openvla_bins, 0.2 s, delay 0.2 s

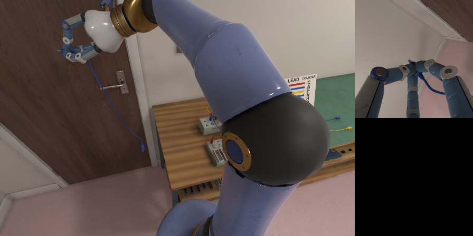R -267 -170 395, -92 26 28, 38 67 63, 3, tips 0 -6 143, 11 5 145, -11 4 145. Base. Head -15 44. Camera 1509, 0 -72 -69

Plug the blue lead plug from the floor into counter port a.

128 128 128 128 128 128 32 128 128 128 128 128 128 128 128 128 127 88 128 128 128
